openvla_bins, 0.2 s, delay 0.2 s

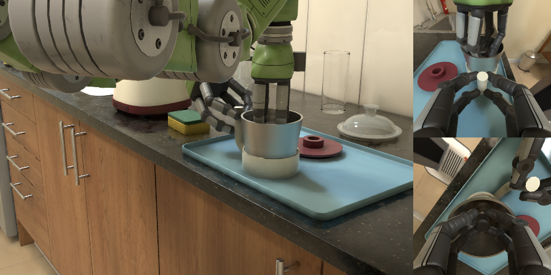R 112 -14 882, 1 95 31, 21 -30 93, 12, tips 19 -14 147, 18 14 147, -18 14 146, -18 -14 146. L 58 -33 959, 49 69 -53, -83 18 -53, 8, tips 19 12 146, 18 -12 146, -18 -10 146, -18 11 146. Base. Camera 333, -1 -95 -30

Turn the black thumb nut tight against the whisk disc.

127 116 124 127 102 117 29 128 125 128 128 130 128 128 130 128 128 126 128 128 128 128 128 128 128 0 128 128 128 128 128 128 128 128 128 128 128 128 128 128 128
